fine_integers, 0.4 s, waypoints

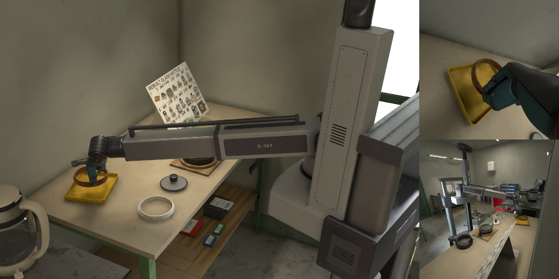R 789 396 76, 1 1 -100, 91 -40 0, 0, tips 15 39 121, 23 53 121, 7 53 122, -7 29 64, -17 31 56. Base. Camera -489 1177 1041, 58 -66 -47, -74 -67 3
78885,39570,7565,-26314,-17137,-120,0,1459,3891,12142,2272,5349,12078,695,5331,12225,-742,2903,6397,-1668,3069,5631,0,0,0

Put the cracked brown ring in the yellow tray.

78992,39860,7459,-26322,-17111,-148,0,1525,5294,11597,2272,4849,11878,495,4431,11825,-782,2838,6352,-1603,3070,5689,-31,29,1
